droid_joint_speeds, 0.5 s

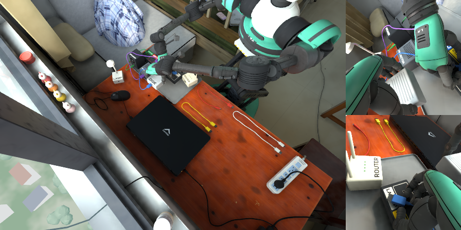R joints 38 46 -30 96 88 -78 -29, 468 -173 28, -30 17 -94, 49 87 0, 11, tips 18 29 107, 18 65 108, 6 44 74, -10 40 66, -21 39 59. L joints 109 2 -115 61 -52 40 150, 575 -138 103, 2 2 -100, -27 96 1, 69, tips 16 -10 124, 21 -93 125, 4 -94 125, -12 -94 121, -28 -89 109. Torso joints 212. Base. Camera 758 409 878, -17 -37 -91, -88 48 -3

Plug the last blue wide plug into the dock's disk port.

[0.09, -0.06, -0.04, -0.10, 0.03, -0.11, -0.14, 0.97, -0.001, 0.010, 0.000, 0.001, -0.009, 0.000, 0.000, 0.000, 0.000, 0.000, 0.000, 0.000, 0.000, 0.000, 0.000, 0.00, 0.00, 0.00, 0.00, 0.00, 0.00, 0.00, 0.44, 0.000, 0.000, 0.000, 0.000, 0.000, 0.000, 0.000, 0.000, 0.000, 0.000, 0.000, 0.000, 0.000, 0.000, 0.000, 0.000, 0.000, 0.000, 0.000]
